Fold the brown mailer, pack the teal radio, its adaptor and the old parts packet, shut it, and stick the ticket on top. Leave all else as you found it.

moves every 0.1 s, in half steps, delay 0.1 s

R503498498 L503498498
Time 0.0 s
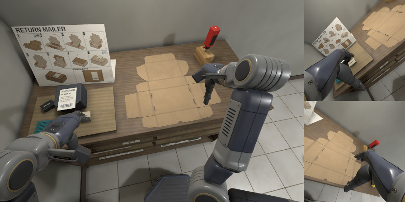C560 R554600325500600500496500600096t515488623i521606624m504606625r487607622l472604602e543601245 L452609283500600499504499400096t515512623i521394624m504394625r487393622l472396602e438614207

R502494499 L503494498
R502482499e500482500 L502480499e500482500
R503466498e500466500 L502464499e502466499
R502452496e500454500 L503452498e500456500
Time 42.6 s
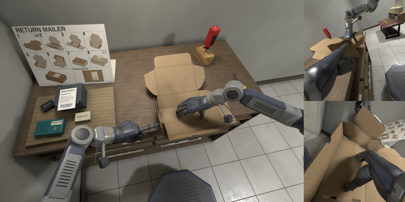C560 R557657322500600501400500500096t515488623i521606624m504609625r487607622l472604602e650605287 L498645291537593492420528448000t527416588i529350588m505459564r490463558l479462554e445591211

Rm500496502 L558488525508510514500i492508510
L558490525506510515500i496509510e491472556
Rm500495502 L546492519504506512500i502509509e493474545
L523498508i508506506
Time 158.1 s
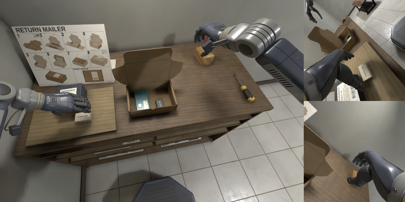C560 R557590369495594534472466590052t515514624i521580625m504581625r488581622l472583609e627572280 L425635316499598518402502482096t515512623i521396625m504393625r488393622l472396602e412584231

L502576496
L500564497e514522512
L500544497500500500500
L502522499
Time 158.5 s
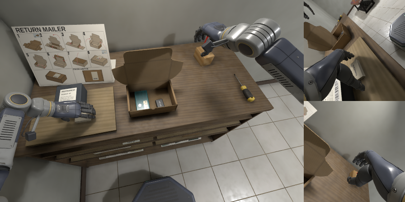C560 R557590369495594534472466590052t515514624i521580625m504581625r488581622l472583609e627572280 L425651316499598518401502483096t515512623i521396625m504393625r488393622l472396602e415590232

L503508498
hold
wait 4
L503498498
hold
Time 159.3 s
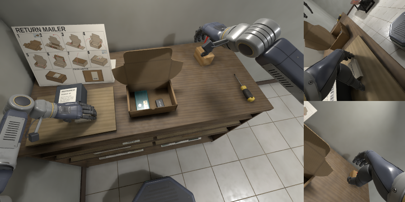C560 R557590369495594534472466590052t515514624i521580625m504581625r488581622l472583609e627572280 L425653316499598518401502483096t515512623i521396625m504393625r488393622l472396602e415591233

L502498499
hold
hold
Lt500491501i500504501m500504500r500504500l500503502
Li500505501m500505500r500505500
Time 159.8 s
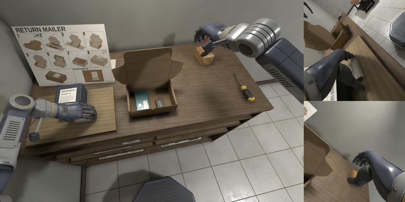C560 R557590369495594534472466590052t515514624i521580625m504581625r488581622l472583609e627572280 L425653316499598518401502483096t515510624i521397625m504395625r488395622l472396603e416591233

Lt500492501i500503500m500505500l500503502
Lt500494500m500505500r500504500l500503502
Lt500494500m500505500r500504500l500504502
Lt500495500m500505500r500504500l500504502
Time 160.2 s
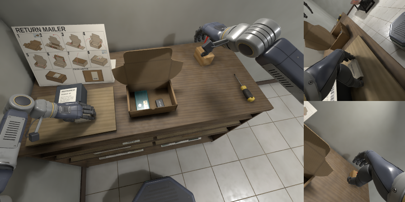C560 R557590369495594534472466590052t515514624i521580625m504581625r488581622l472583609e627572280 L425653316499598518401502483083t515500624i521405627m504401625r488400622l472401605e416591233

Lt500494500i501492498m500505500r500504500l500505502
Lt500494500m500505500r500504500l500504502
Lt500495500i500493498m500505500r500504500
Lt500495500m500505500r500504500l500506502
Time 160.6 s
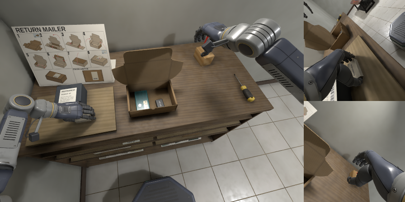C560 R557590369495594534472466590052t515514624i521580625m504581625r488581622l472583609e627572280 L425653316499598518401502483075t515493624i521397625m504408625r488406622l472407608e416591233

Lt500496500m500505500r500504500l500508501
Li500502500m500501500r500501500l501500500
Lt500487499i500507502m500503500l500494498
Lt501477498i500512503m500506500
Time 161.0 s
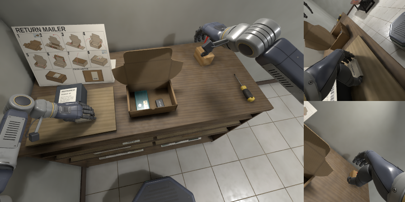C560 R557590369495594534472466590052t515514624i521580625m504581625r488581622l472583609e627572280 L425653316499598518401502483073t516491624i521398625m504409625r488409622l473410609e416591233

Lt501476497i500512503m500509500
Lt500477496i500510501m500515498r500505500
Ll499498500
Li500508501r500505500
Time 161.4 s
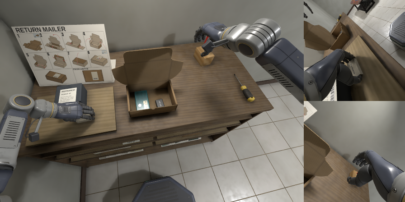C560 R557590369495594534472466590052t515514624i521580625m504581625r488581622l472583609e627572280 L425653316499598518401502483065t516486625i521406627m504408625r488408622l473410609e416591233

Li500506501r500505500
Lt499477496m501513499
hold
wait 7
L506470491t498477496i500506501r501505500
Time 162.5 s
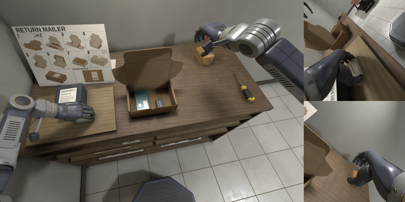C560 R557590369495594534472466590052t515514624i521580625m504581625r488581622l472583609e627572280 L425653316499598518401502483065t516487625i521406627m504408625r487409622l472408608e416591233

L513440483
L516418478e477470475
L522408479e477464479
L533416488e485468489
